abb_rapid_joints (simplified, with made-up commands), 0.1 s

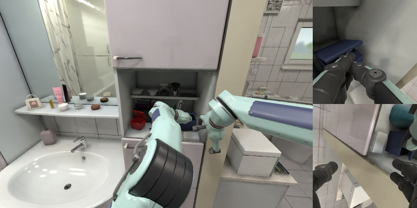R joints 16 8 46 106 -71 64 22, 609 -173 124, 60 -6 -79, 79 18 59, 112, tips 0 -68 176, 15 67 178, -15 66 178. L joints 117 -58 107 84 86 57 1, 779 -123 111, 65 -61 -46, -60 -78 17, 0, tips 0 -27 171, 15 -31 192, -15 -31 191. Torso joints 519. Camera 62 9 514, 91 9 -40, 10 -99 0
T_ROB_R: MoveAbsJ [16.2,8.1,46.2,105.8,-70.7,63.9,22.0], v10, fine, tool0;
T_ROB_R: g_MoveTo 112.1;
T_ROB_R: Set_thumb [0.0,-68.2,176.1];
T_ROB_R: Set_index [15.2,66.5,177.9];
T_ROB_R: Set_middle [-15.2,66.4,177.7];
T_ROB_L: MoveAbsJ [116.6,-57.7,106.7,83.5,85.8,57.0,1.2], v10, fine, tool0;
T_ROB_L: g_MoveTo 0.0;
T_ROB_L: Set_thumb [0.0,-27.1,171.4];
T_ROB_L: Set_index [15.2,-31.1,191.5];
T_ROB_L: Set_middle [-15.2,-30.7,191.2];
Set_torso [519.4];

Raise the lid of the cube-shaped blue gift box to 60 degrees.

T_ROB_R: MoveAbsJ [18.7,2.9,46.3,110.1,-66.1,59.6,21.7], v300, fine, tool0;
T_ROB_R: g_MoveTo 111.8;
T_ROB_R: Set_thumb [0.0,-68.5,175.8];
T_ROB_R: Set_index [15.2,66.9,178.0];
T_ROB_R: Set_middle [-15.2,66.0,177.8];
T_ROB_L: MoveAbsJ [115.4,-60.1,102.8,79.1,81.2,56.2,18.9], v200, fine, tool0;
T_ROB_L: Set_thumb [0.0,-41.5,160.0];
T_ROB_L: Set_index [15.2,-17.8,190.4];
T_ROB_L: Set_middle [-15.2,-19.1,189.5];
